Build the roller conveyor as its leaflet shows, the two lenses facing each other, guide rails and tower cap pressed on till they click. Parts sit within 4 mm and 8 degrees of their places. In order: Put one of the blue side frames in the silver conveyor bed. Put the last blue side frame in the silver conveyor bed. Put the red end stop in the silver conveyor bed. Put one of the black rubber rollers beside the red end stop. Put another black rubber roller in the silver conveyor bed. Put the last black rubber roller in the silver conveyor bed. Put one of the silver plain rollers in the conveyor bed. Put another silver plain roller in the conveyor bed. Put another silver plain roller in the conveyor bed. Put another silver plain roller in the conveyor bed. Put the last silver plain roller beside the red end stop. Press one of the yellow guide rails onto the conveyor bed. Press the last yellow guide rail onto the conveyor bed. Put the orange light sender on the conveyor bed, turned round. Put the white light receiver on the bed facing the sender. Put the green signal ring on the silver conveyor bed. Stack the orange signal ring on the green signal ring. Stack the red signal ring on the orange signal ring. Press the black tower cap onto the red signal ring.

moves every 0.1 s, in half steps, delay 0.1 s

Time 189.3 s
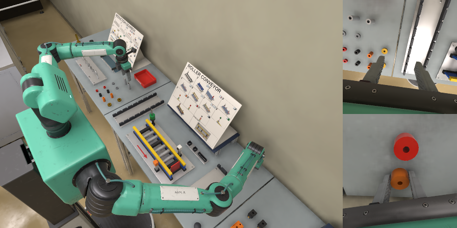C551 R602806405512598514422500563032e537726328 L427754529501600500560500420060e334696514

R499498498500500500490
R499498498502500499490
hold
hold
hold
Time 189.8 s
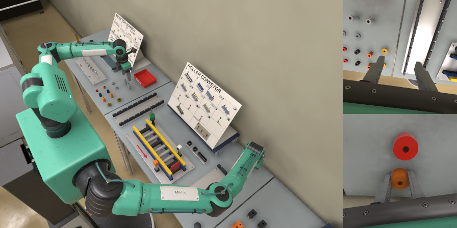C551 R602806405512598515422500563032e537726328 L427754529501600500560500420060e334696514

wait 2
R499482496
R495464497
R481438497
R456422498
R423414501e513460444
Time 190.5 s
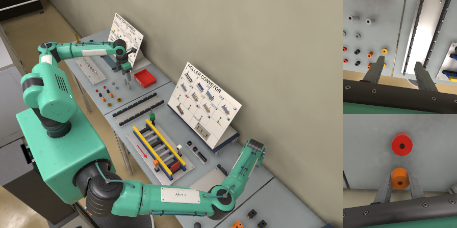C551 R598796405512598515422500563032e539721321 L427754529501600500560499420060e334696514

R398420506
R379432511499496502500
R372440517499490502500
R370450524499480502500
R369454530497474503500
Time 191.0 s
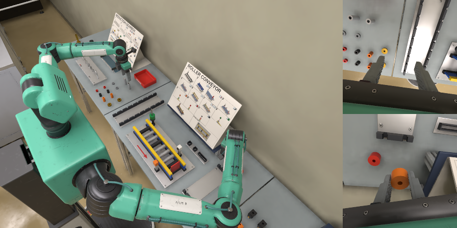C551 R568779409511598515418501557032e540715310 L427754529501600500560499420060e334697514

R369458537497470503500e505488524
R367460544499466502500e506488536
R370464549499464502500
R372466555499464502500
R376468560499466502500
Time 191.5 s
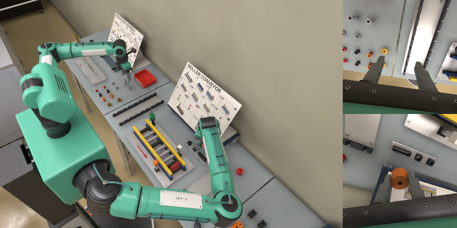C551 R539770419506599516406501534032e541713315 L427754529501600500560500420060e334697514

R376472562501466502500
R380472567501466502500e493494593
R383472572501466502500e489490601
R387474577501466502500
R390478581502466501500
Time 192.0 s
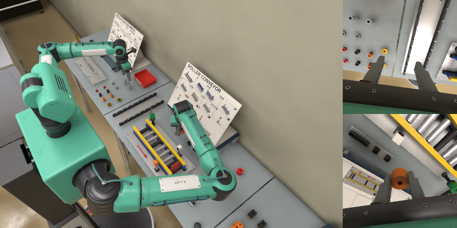C551 R507763437500599516400499504032e540712337 L427754529501600500560500420060e334696514

R395480585504466501500
R397482591504466501500
R400486596502468499500e447492616
R405488599504470499500e441486614
R417496596504476501500
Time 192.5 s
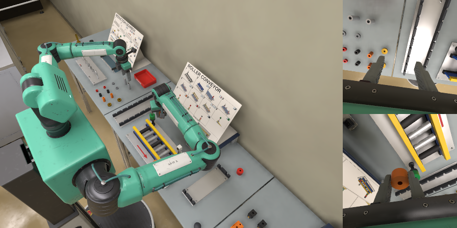C551 R481759461495598517403499474032e530711367 L427754529501600500560500420060e334696514

R433504585502484501500
R457512560502492499500
R477516536
R493512512
hold
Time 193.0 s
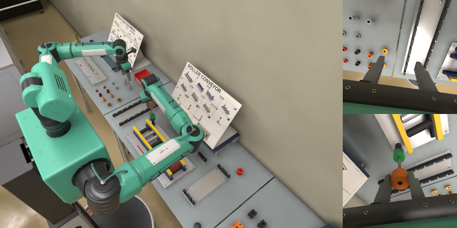C551 R467761478493598517407500464032e516711386 L427754529501600500560499420060e334697514

hold
hold
R499508498
R499516496
R501522496502498501500
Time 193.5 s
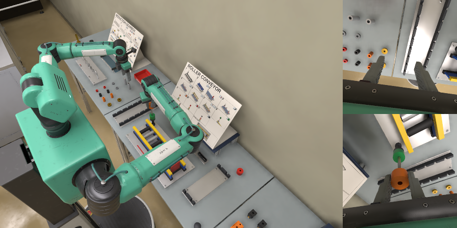C551 R468763478493598518407500464032e516712386 L427754529501600500560499420060e334697514

R501520496
R501520496500500500500
R499514496
R499510498
hold
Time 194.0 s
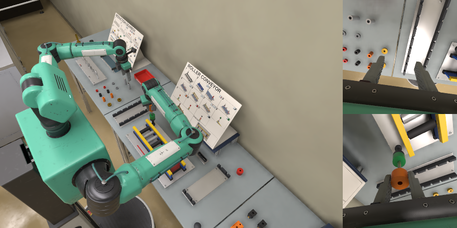C551 R468768478493598518407500464032e515715385 L427754529501600500560499420060e334697514

hold
hold
R499512498
R499530498
R499548498
R499552498
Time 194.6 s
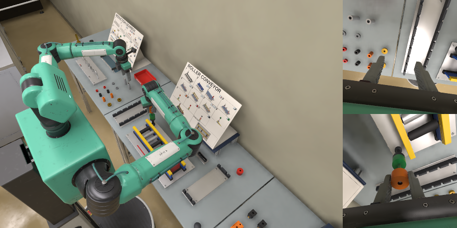C551 R468773478493598518407499464032e515717385 L427754529501600500560500420060e334697514

R501544496e494516500
R499528496e496510499
R501510498
hold
R499502496
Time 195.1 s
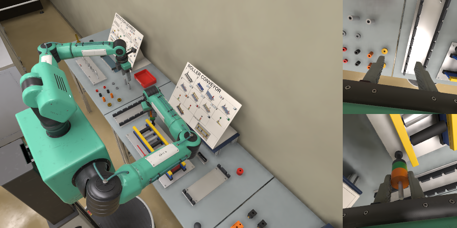C551 R468781478493598518407500464031e514721385 L427754529501600500560499420060e334696514

hold
R499502496500500500515
hold
hold
hold
R499494496
